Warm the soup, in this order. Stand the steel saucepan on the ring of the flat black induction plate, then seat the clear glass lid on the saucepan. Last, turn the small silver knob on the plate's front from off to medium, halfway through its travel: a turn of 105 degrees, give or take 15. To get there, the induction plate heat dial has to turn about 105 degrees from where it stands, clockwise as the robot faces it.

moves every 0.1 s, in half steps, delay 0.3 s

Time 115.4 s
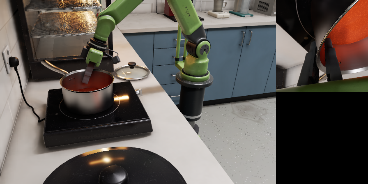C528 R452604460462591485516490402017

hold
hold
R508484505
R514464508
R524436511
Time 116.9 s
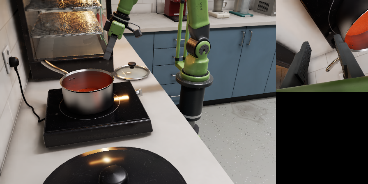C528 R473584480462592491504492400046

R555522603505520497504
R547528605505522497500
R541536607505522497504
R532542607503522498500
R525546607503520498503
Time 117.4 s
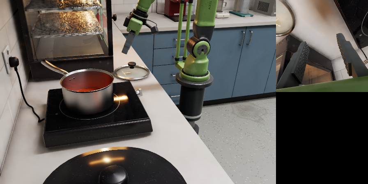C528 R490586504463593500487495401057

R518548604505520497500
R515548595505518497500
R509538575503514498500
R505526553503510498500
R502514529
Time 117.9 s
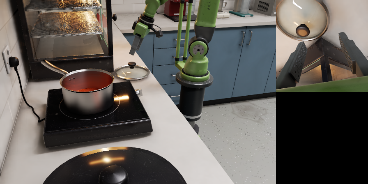C528 R498597530466594509469498405064

hold
R501502502501500502500
hold
R500500500
hold
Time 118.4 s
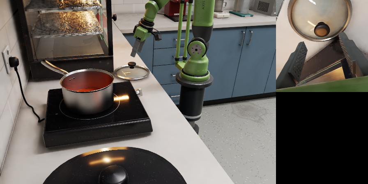C528 R499602542468594513462500407064

hold
R494514501
R490530504500500500497
R485546507
R483554506
R481554507
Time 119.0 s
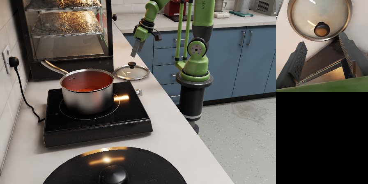C528 R499603542468594513462500407064

R483550506
R487540506
R490532504
R495518503
R497506502
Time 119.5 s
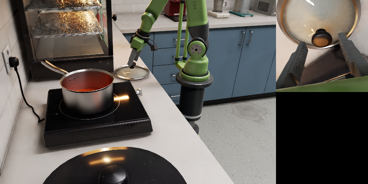C528 R495616543468594513462500407061

hold
R500500500500500500460
R500500500500500500460
R500500500500500500460
hold
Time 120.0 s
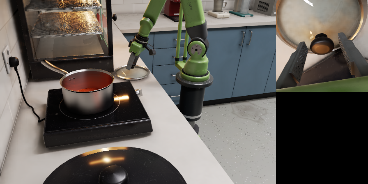C528 R493620544468594513462500407061

R500500500500500500460
R500500500500500500460
hold
hold
hold
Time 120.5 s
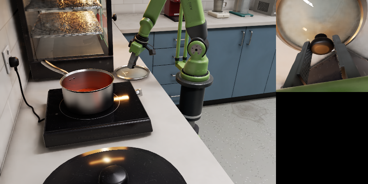C528 R493620544468594513462500407040

hold
R499484498
R501466497
R499444494
R499432487
R498438485
R500456488
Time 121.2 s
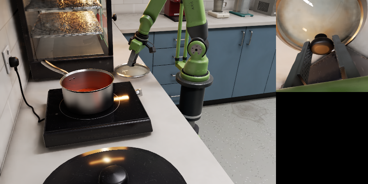C528 R494616544468594513462500407040

R500478493
hold
R500498500
hold
hold
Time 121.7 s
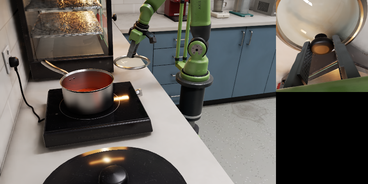C528 R493605541468594513462500407040

R496486486500496500500
R491472468500490500500
R484452444500482500500
R477436425499474503500
R474428413499470503500
R472428407498470501500
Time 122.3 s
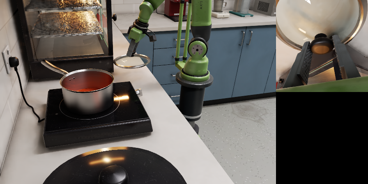C528 R493602537468594512466501406040

R472430402500470500500
R471432400500470500500
R468438397498470501500
R465446395498470501500
R463458391498470501500
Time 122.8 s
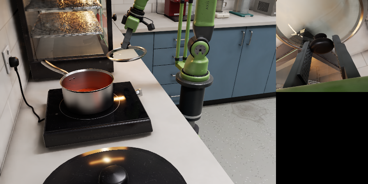C528 R486585515466594504490501401040

R460468388500470500500
R459478386500470500500
R458486385500470500500
R457494386498470501500
R457500386498470501500
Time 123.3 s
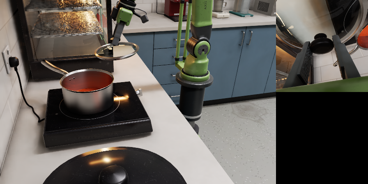C528 R477574489466594496515501401040

R455504387498470501500
R456508388500470500500
R456514393500470500500
R460518402498472501500
R467516424498480501500
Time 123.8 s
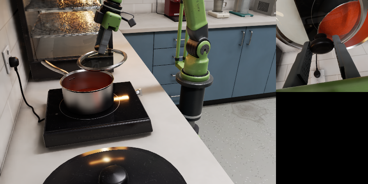C528 R466574460468594487539501408040

R478510446498486501500
R487504472
R495500489500496500500
hold
hold
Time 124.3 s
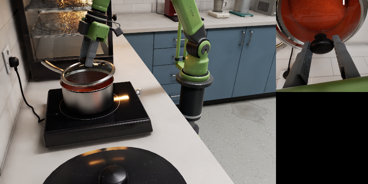C528 R458577441471594481555500416040

hold
R507504503
R510508505
R509514504
R504516502
R500520500
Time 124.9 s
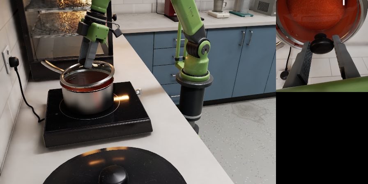C528 R459578441471594481556500417040

R500518500
hold
R501508502
hold
hold
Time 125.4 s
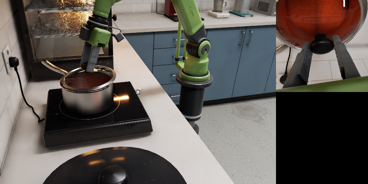C528 R459582441471594480556500417040

R498500501499500503500
R496492498496500505500
R493490497494500509500
R493492497493500507500
R494500499
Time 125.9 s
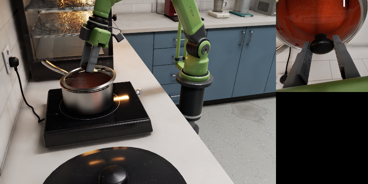C528 R459581441470593480556500417040

R497508499498500501500
R500510500
R500508500
hold
R501506502
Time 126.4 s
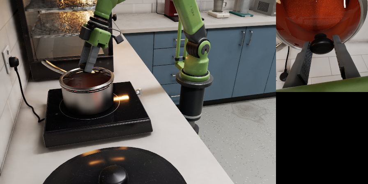C528 R458582440466591476556499417040

hold
hold
R501504502499500498524
hold
hold
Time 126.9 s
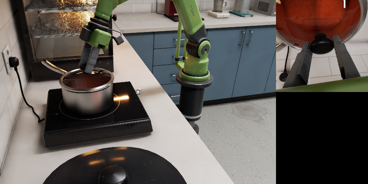C528 R458582440466591476556499417040

hold
R500500500500500500500
hold
hold
hold
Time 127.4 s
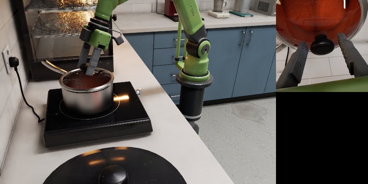C528 R458582441467591476556498417064

hold
R508482505
R516464511
R538448523506502501500
R560448536514504500496
R585466546525508503500
R599492553534510502494
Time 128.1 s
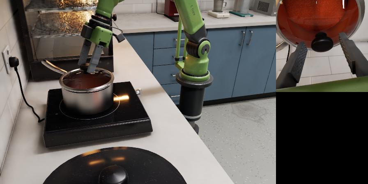C528 R460579441466591476556498417064

R605510555540510503500
R602518554542512502500
R592532549540512503500
R581546543540512503495
R569564539540512503500
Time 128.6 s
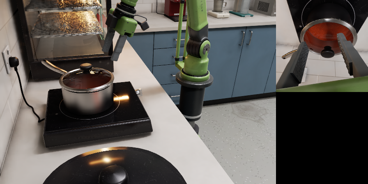C528 R480573453464593499550518416057

R556578536542512502500
R542592530542510502500
R535600525539510502495
R530600521537510503500
R529596520534510502500
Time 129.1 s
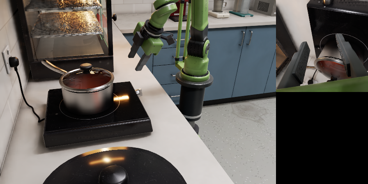C528 R499586463462586534541548422052

R521576515527508502500
R515552509517506501500
R508526505
hold
R500500500500500500500
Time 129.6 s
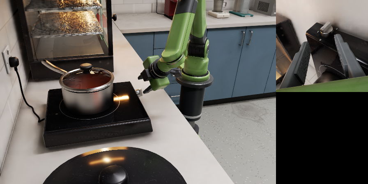C528 R507609469464570562533571438047

hold
hold
R495510508
R490520518
R485526526
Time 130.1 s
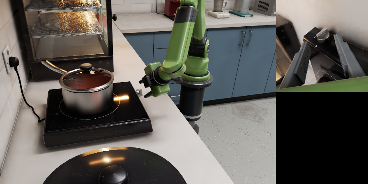C528 R508612470464567565532574441047

R486526527
R487524525
R488524522
R488520519
R492518517
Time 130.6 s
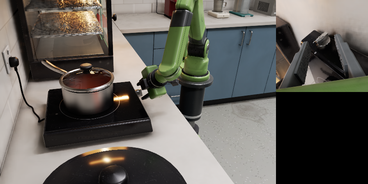C528 R505618474465568565532574441047

R495510510
hold
R500500500
R502500499500500500460
R500500500500500500460
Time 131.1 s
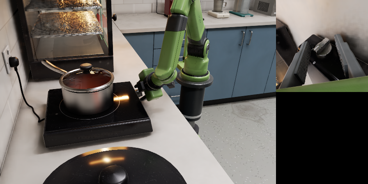C528 R503622478465568565532574441047

R500500500500500500460
hold
R500500500500500500460
hold
hold
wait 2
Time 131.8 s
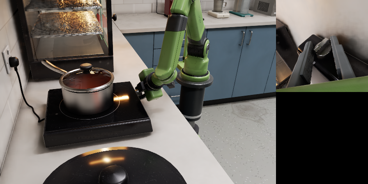C528 R503622478465568565532574441032

hold
R500500500492502498500
R501502497483506496500
R502502496474508493500
R501504494466508491500
R501504494461510491500
R501504494463508490500
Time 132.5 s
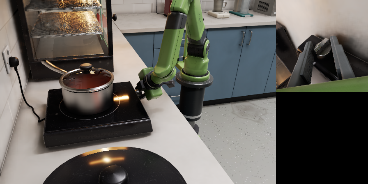C528 R503622478466571561532570436032

R501504494463508490500
R501502494464508492500
R503502493463508490500
R503502493463508490500
R503502493463508490500
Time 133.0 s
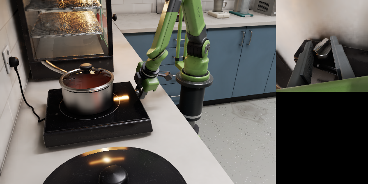C528 R504623477477590538532544416032

R503502493463510490500
R503502493463510490500
R503500493464510492500
R503500493464510492500
R503500493464510492500
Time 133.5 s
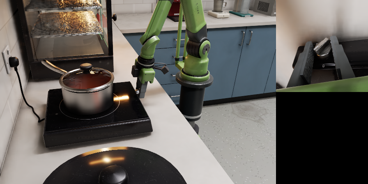C528 R504623475487599507527511404032

R503500493463510490500
R504500495465510489500
R504498495465508489500
R503498493465510489500
R503498493465510489500
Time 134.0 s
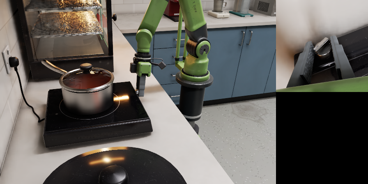C528 R504623473494597475519477405032

R503498493462510488500
R503496493462510488500
R503496493462508488500
R503496493462508488500
R503496493462508488500
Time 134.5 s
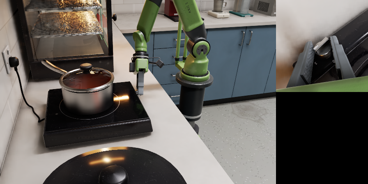C528 R505623472498584446509447416032

R501496494470508490500
R502496496477506493500
R501498497488504496500
hold
R502500499499500498500
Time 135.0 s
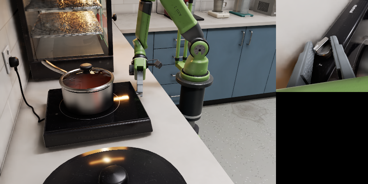C528 R505622470499563423499423437032

hold
hold
R502498499501500497512
R503498501
hold
hold
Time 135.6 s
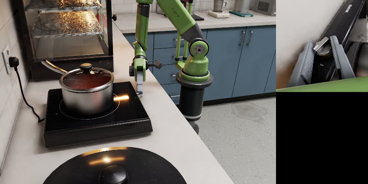C528 R505621470499559419497419441032

hold
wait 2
R500492512500500500503
R500482526500500500512
R500466542504498502500
R504454547509496504518
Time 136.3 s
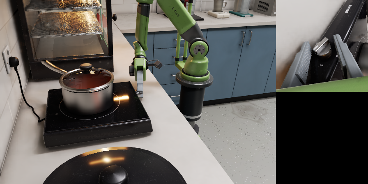C528 R505621470500559419496419441044

R508446547519496504500
R511442540528494506524
R513442536531492509500
R512442535531492509520
R512446530530494507500
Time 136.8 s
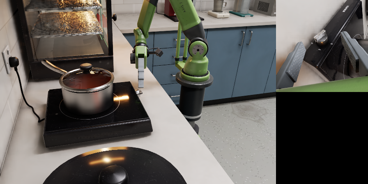C528 R506611481500566425499425434074

R510452527528494506509
R508464521521494503500
R505476516513496501500
R503488508506498501500
hold
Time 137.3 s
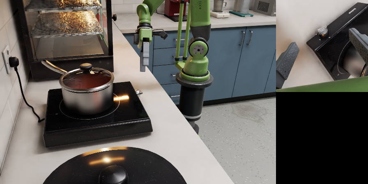C528 R509597489498583445508445417104

hold
hold
hold
hold
hold
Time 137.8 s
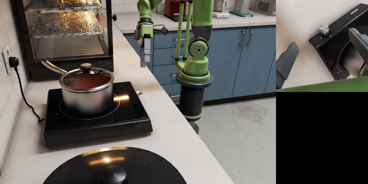C528 R510595491499585448510448415104

hold
hold
hold
hold
hold
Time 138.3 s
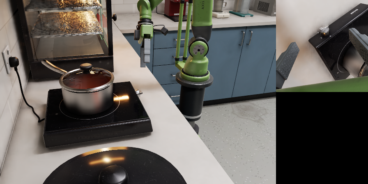C528 R510595490499585448509448415104

done
